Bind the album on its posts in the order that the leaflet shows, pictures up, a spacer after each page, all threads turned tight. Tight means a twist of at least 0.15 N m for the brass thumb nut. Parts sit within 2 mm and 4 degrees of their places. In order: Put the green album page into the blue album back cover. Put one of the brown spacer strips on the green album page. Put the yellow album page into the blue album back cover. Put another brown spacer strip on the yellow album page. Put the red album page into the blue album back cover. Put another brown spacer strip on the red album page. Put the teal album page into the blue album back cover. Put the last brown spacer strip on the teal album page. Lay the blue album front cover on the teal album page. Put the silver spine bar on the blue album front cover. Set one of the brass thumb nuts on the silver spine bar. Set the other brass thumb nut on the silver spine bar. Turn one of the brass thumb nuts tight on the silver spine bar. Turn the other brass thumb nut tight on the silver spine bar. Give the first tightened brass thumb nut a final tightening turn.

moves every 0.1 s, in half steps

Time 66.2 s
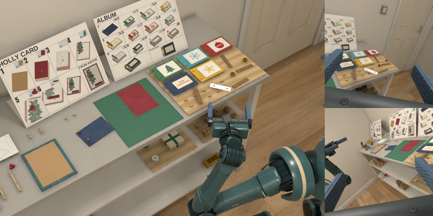C549 R659787559401508490493528596110e739852550 L561779499507507600600498494110e539847438

hold
R500496500 L500496500
R500486500e500486500 L500486500e500486500
R500474500e500474498 L500474500e502474500
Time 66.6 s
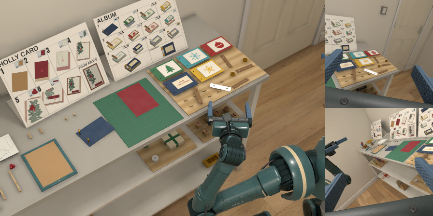C549 R659785559401508490493528596110e739851550 L561776500507507600600498494110e539846438

R500462500e500462498 L500462500e502462500
R500452500e500454502 L500452500e498452500
R500446500e501446506 L500446500e494444499
R500452500e501452504 L500452500e496450499
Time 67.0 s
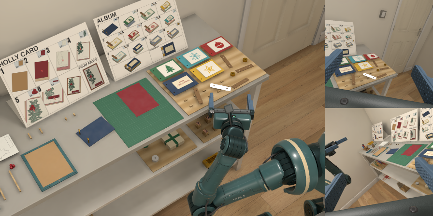C549 R659774559401508490493528596110e739841551 L561766499507507600600498494110e538835438

R500458500e500458500 L500458500e500458500
R500456500e500458500 L500456500e500456500
R500456500e500458500 L500456500e500456500
R500458500e500458500 L500458500e500458500
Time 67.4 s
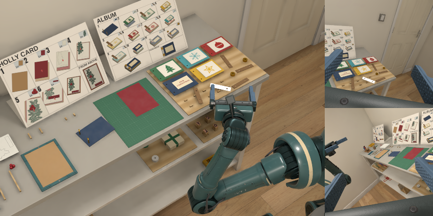C549 R659765559401508490493528596110e739831551 L561756499507507600600498494110e538826438

R500462500e500460498 L500462500e502462500
R500460500e500460500 L500460500e500460500
R500462500e500462500 L500462500e500462500
R500462500e500464500 L500462500e500464500
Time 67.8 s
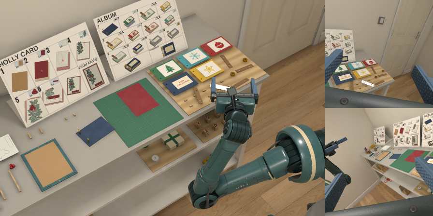C549 R659757559401508490493528596110e739823551 L561749499507507600600498494110e538817438

R500462500e500462498 L500462500e502464500
R500464500e501464496 L500464500e504466501
R500474500e501472492 L500474500e506476503
R500486500e501484496 L500486500e504488503
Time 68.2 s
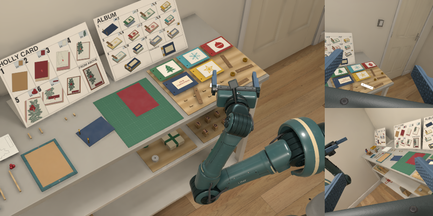C549 R659750559401508490493528596110e739815550 L561741500507507600600499494110e539810438

hold
hold
hold
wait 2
B501501503
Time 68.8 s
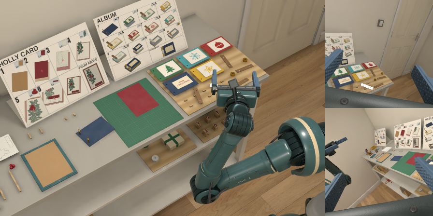C549 R659749559401508490493528596110e739815550 L561741499507507600600498494110e539810438

B505502509
B511505519
B516507529
B520510538
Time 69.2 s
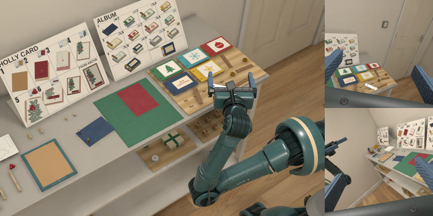C549 R651749562401508485488528595110e731815557 L556741497501507600600499499110e537810435

B525512546
B529515554
B533516561
B536518567
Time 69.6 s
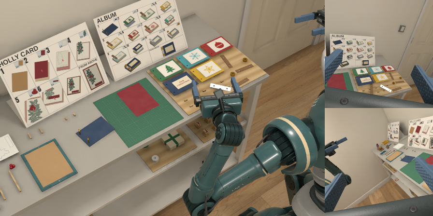C549 R630749567404508472475528593110e705815575 L544741490488507599599499512110e533810424

B538520572
B540522576
B541522579
B542522581
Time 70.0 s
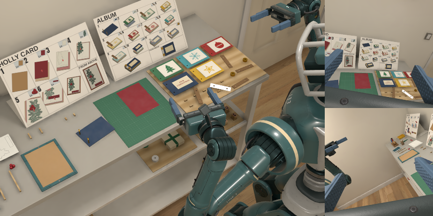C549 R587749569414508449453528584110e663815594 L523741473464507593593498536110e530810409

B543523582
B543523581
B542522579
B540521576
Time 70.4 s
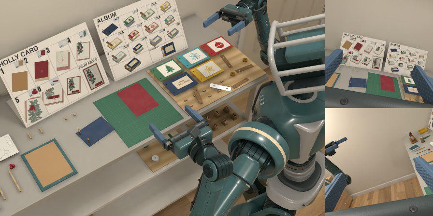C549 R547749561429508430434528569110e615815604 L508741452442507581581498558110e530810391

B538520572
B535519568
B533517562
B529514555
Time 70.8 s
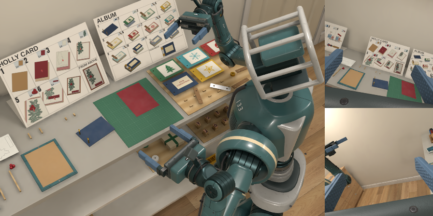C549 R516749546445508417421528554110e573815602 L500741432427507568568498573110e534810377

B525512547
B521510538
B516508530
B511505521
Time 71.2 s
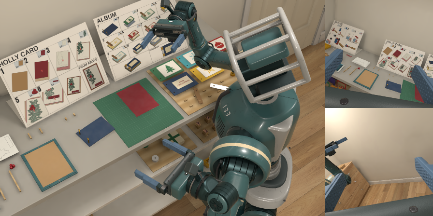C549 R499749535456508411415528544110e549815597 L497741420419507558558498581110e537810369

B506502511
hold
hold
hold
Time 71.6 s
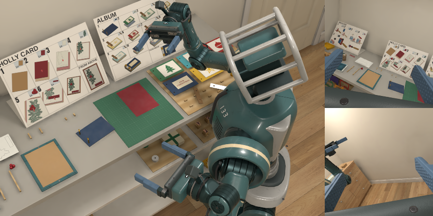C549 R497749533457508410414528543110e545815597 L497741418418507557557498582110e538810368

hold
hold
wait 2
R495504507500502500500
R481516523500506500500
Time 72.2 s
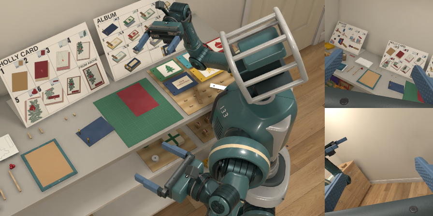C549 R496750533457508410414528543110e546815597 L497741418418507557557498582110e538810368

R464532547502510502500
R449552573504516501500
R440578599508522499500
R439604621512524498500
